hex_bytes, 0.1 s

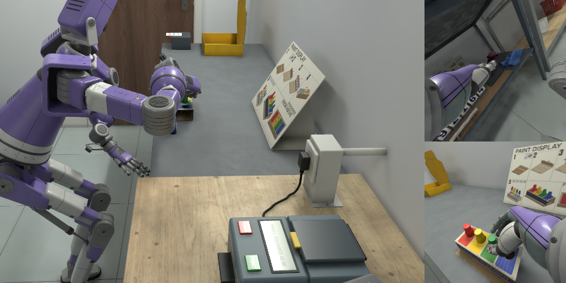R -85 631 1561, -22 79 57, 94 3 33, 29, tips 16 25 124, 24 69 126, 6 68 125, -10 40 66. L -334 1012 1538, 19 98 -10, -87 22 44, 29, tips 56 -104 74, 27 -143 97, 4 -153 102, -18 -145 98. Base. Camera 1566, 1 47 88, 100 -3 0

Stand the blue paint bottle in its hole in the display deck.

8287F676E800800800B32800800800800800800800813800800800800800800800800800800B1B800800800800800800800800800800800800800800800
